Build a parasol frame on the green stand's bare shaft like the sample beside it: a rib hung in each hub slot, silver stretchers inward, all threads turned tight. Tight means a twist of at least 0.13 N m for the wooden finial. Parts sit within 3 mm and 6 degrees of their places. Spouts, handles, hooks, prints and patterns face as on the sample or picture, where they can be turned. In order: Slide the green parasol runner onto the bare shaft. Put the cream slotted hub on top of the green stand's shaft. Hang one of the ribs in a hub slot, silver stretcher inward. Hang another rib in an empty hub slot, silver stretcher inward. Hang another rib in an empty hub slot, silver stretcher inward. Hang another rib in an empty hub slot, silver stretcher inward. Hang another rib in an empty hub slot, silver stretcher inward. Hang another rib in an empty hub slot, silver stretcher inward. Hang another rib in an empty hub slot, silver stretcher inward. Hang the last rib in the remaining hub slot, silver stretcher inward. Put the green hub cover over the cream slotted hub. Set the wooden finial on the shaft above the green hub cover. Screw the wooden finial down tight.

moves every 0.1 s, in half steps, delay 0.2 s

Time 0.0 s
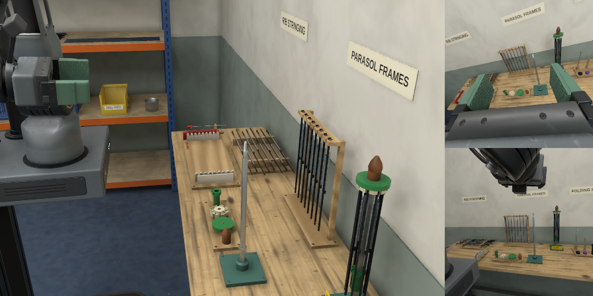C524 R443551437596506526525512404094e394499493

hold
R510508505499498498500
R530522514498496497500
R553538523498494494500
R567550530497492492500
R574558538497490492500
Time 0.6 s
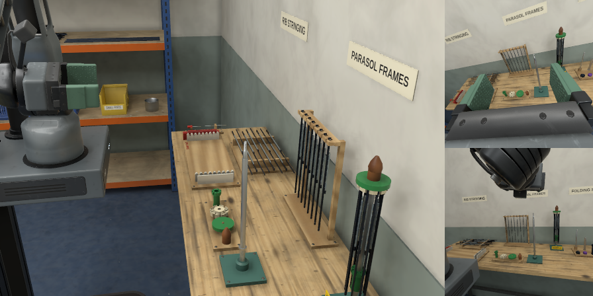C524 R446553438596505528527511404094e395500492

R576562544498492494500
R572564549498492497500
R567564552496492498500
R565564556496492500500
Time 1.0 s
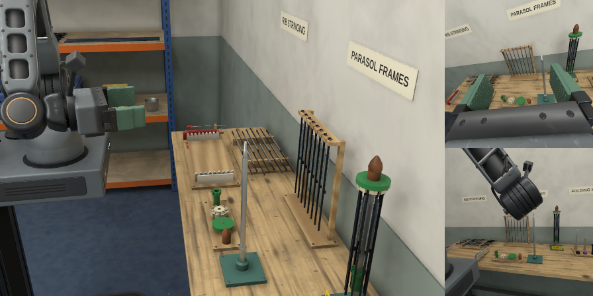C524 R464567448594500534534507406094e400502484

R561566561497492502500
R556568564496492505500
R552570566495490508500
R548570571494490509500
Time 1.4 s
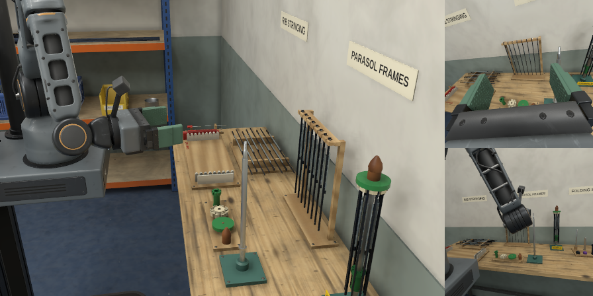C524 R478582461591502540540505409094e410506476

R542570573494490509500
R536572574492490510500
R530574576490490511460
R523576576490490511460
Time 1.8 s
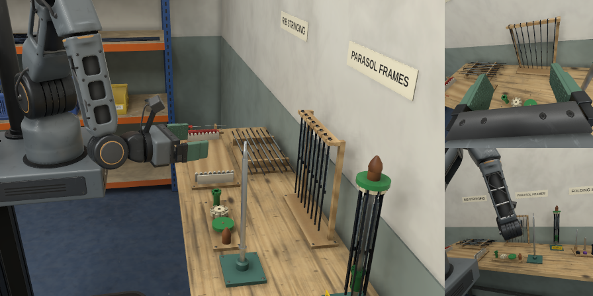C524 R488598477588510547547504412094e423512472

R513580575490488511460
R505582571490488511500
R498586568490490511500
R498588563490490511460
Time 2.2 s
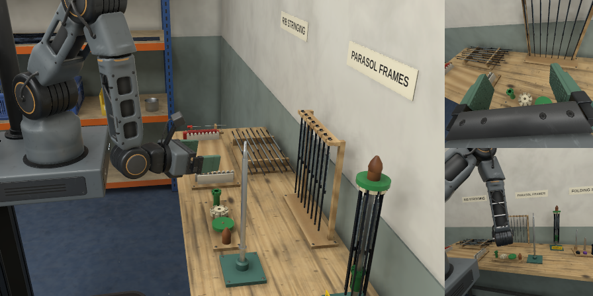C524 R492615494582521553554502416089e438520474

R502592556490488511500
R509584540491490508500
R512566523494494506500
R509540511496496505500
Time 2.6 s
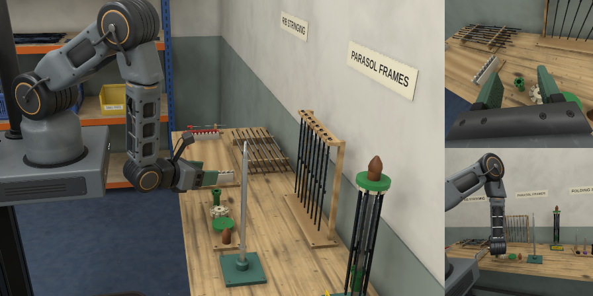C524 R493635507575531558561500421053e453533477

hold
R500502500
hold
hold
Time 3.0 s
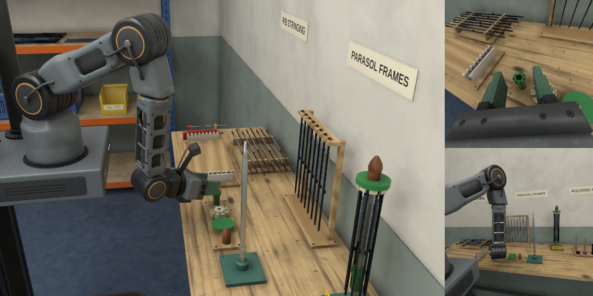C524 R494643510573534559563500422045e459541479

hold
R505512508500502500500
R511526517500504500500
R517530520500504500500
R522526519
R522524519
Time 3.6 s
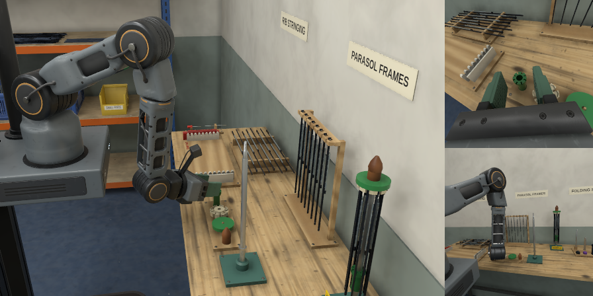C524 R495646511574535558562500421045e461544481

R520520516
R513510509
hold
hold
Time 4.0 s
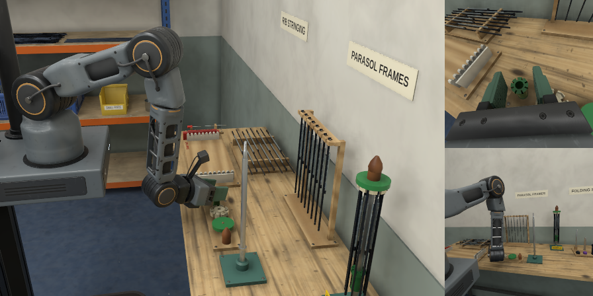C524 R500651515574534557561500421045e465549485

R500500500500502500460
R500500500500502500460
R500500500500500500460
hold
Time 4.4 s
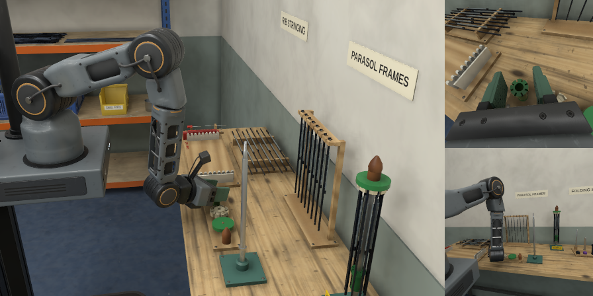C524 R501651516575534557561500420045e466549486

R502500499500500500463
hold
hold
hold
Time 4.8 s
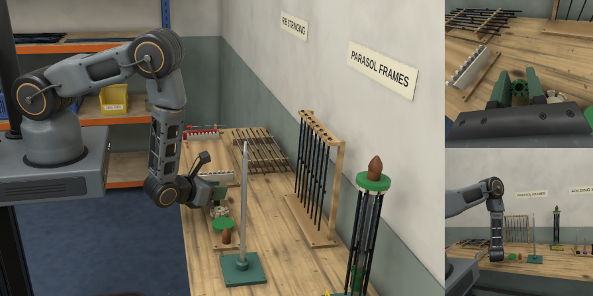C524 R501651516575534557561500420026e466549486

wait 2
R500482500
R499462498
R499442498
R498426494
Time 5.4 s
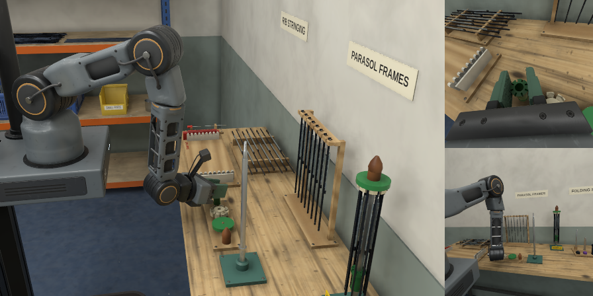C524 R501649516575534557561500420026e465548486

R495418474
R492418451
R493426433
R492434424
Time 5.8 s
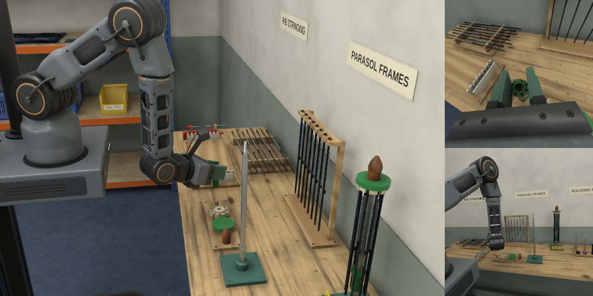C524 R500632512575534557560500420026e456533486

R491438423
R491438423
R491436423
R491436423
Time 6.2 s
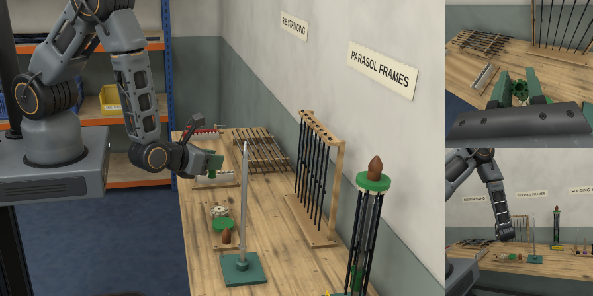C524 R498617495575534557560500420026e441520478

R491438423
R492438422500498500500
R493436423
R498434427500500500500
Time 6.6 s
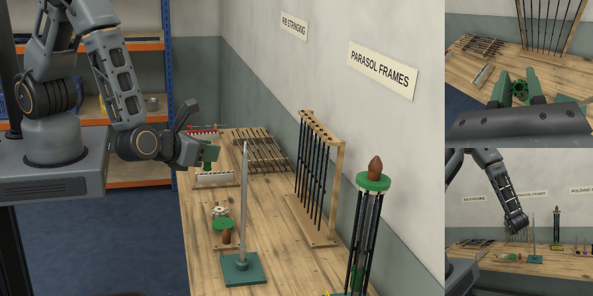C524 R496603477575534557561500420026e428512476

R510430434
R524428444
R530440462498500501500
R526456478
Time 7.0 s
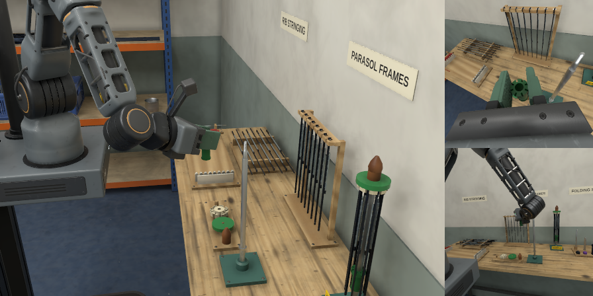C524 R496589463575534557561500421026e421509475

R515476490
R505492497
hold
hold
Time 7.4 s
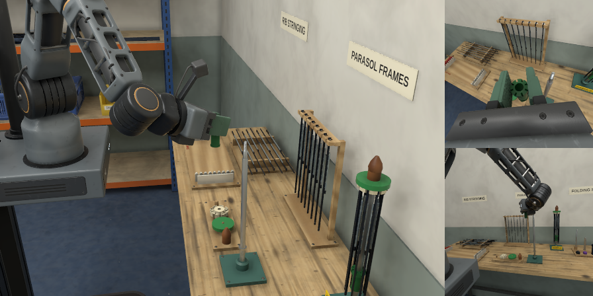C524 R501579457574535557561500421026e419508477

R511490495
R523478488
R536472482
R547468477
R546478475
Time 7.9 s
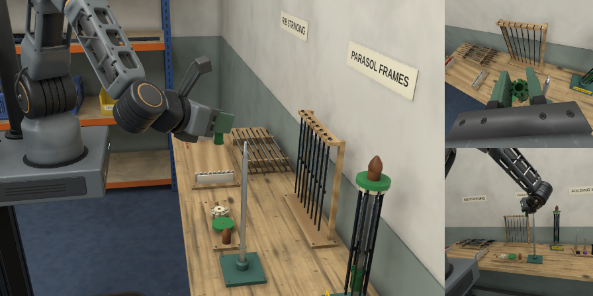C524 R504576456574534557561500421026e420508476

R539492480
R529500486
R520506490
R510514493
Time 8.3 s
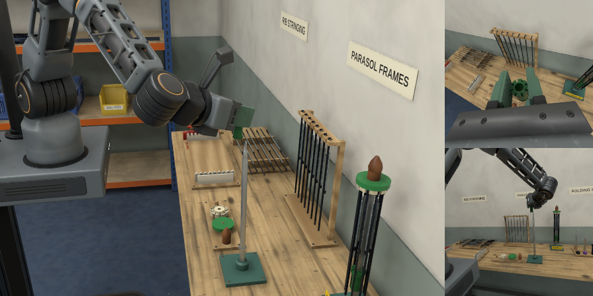C524 R514572451574534558561500421026e425511474

R505526497
R502538499
R500546500
R500540500
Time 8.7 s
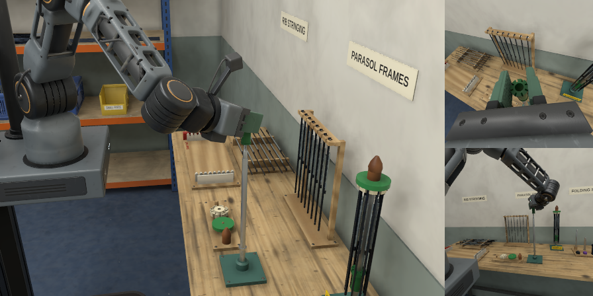C524 R517575450574534557561500421026e427514471

R500528500
R500512500
hold
hold
